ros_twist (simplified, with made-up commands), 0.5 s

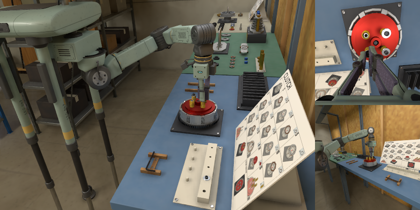R 709 -27 135, 0 0 -100, 11 99 0, 6. Base. Camera 834 -919 605, -29 82 -49, 95 29 -8

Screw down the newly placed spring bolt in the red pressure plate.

twist: {linear: {x: -0.001, y: 0.000, z: 0.003}, angular: {x: 0.00, y: 0.01, z: 0.38}}
gripper: {position: 0.015}
cmd_vel: {linear: {x: 0.000, y: 0.000}, angular: {z: 0.000}}
